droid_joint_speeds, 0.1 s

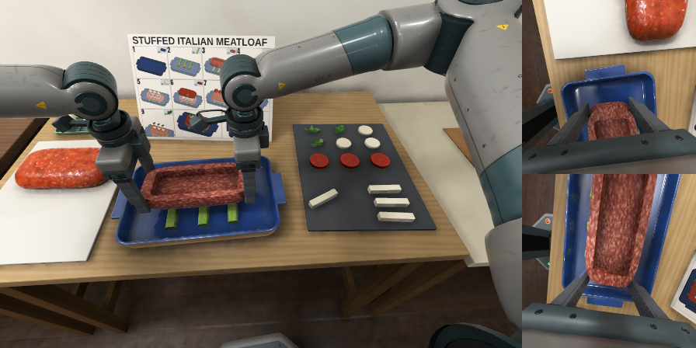R joints 100 22 -104 114 -85 78 4, 509 -38 73, 0 0 -100, 100 -5 0, 88. L joints 104 43 -109 120 -86 77 -17, 519 200 74, 0 0 -100, 100 -4 0, 92. Torso joints 684. Base. Head -9 49. Camera 134 -10 545, 64 -10 -76, -15 -99 0

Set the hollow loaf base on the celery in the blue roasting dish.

[-0.05, -0.01, -0.03, -0.02, -0.05, -0.03, 0.00, 0.32, -0.06, 0.00, -0.02, -0.01, -0.06, -0.03, 0.00, 0.30, 0.000, 0.000, 0.000, 0.00, 0.00, 0.00]
